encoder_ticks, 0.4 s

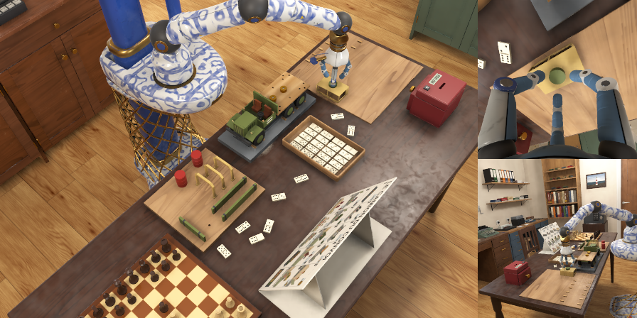R joints -26 60 29 68 -29 60 -61, 500 391 86, 0 0 -100, -48 88 0, 46, tips 0 -31 146, 27 16 147, -27 16 147. Torso joints 530. Base. Camera 1156 -804 1398, -42 42 -80, 76 65 -6
1751,2725,2382,2820,1713,2729,1358,46,0,-31,146,27,16,147,-27,16,147,530,0,0,2048

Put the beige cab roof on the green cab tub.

1748,2741,2376,2821,1708,2712,1360,46,0,-31,146,27,16,147,-26,15,147,530,0,0,2048
